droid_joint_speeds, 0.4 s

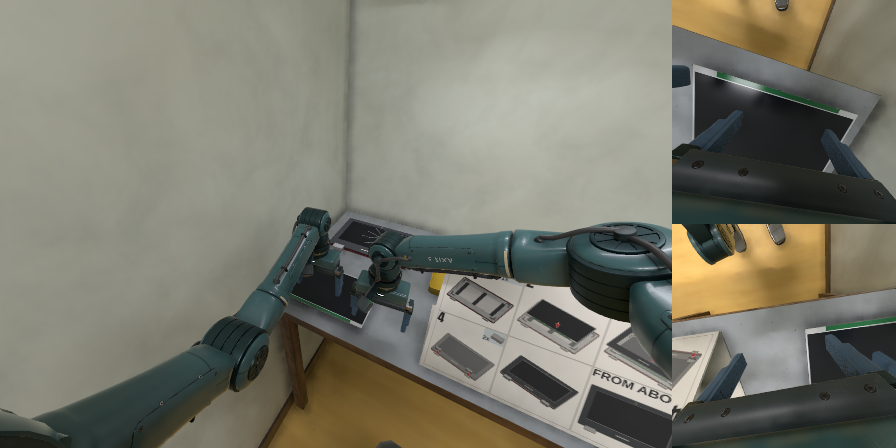R joints 90 7 -117 71 -81 65 -105, 504 -16 74, 0 0 -100, 21 98 0, 110. L joints 48 -4 -10 57 5 -105 -2, 582 153 73, 0 0 -100, 22 98 0, 110. Torso joints 442. Base. Camera 116 17 590, 82 15 -55, 18 -98 0

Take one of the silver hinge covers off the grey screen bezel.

[0.00, 0.00, 0.00, 0.01, 0.00, 0.00, 0.01, 0.00, -0.01, 0.00, 0.00, 0.01, 0.00, -0.01, 0.00, 0.00, 0.000, 0.259, 0.020, -0.080]
